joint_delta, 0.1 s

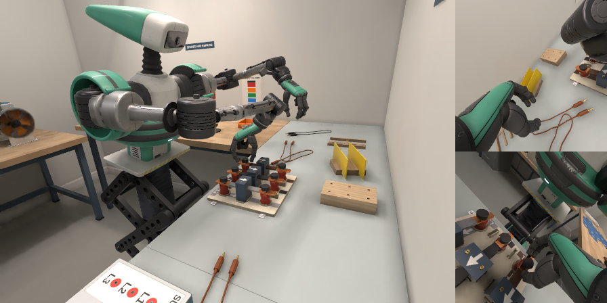R joints 95 -7 -93 72 120 -103 -113, 342 113 870, 0 -2 -100, -97 -26 0, 35, tips 15 22 125, 23 72 125, 7 72 126, -10 40 66, -22 39 59. L joints 115 93 -91 122 91 -65 10, 461 333 992, 0 0 -100, -94 34 0, 33, tips 15 -23 124, 24 -71 126, 6 -71 125, -10 -40 66, -21 -39 60. Torso joints 200. Base. Camera 701 -630 1216, -47 81 -36, 88 48 -6

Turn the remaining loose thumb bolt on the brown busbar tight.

R501501499502498503505499t500500500m500500500r500500500l501500500 L500500500500500500500501t500500500i500500500m500500500l501500500 B500500500
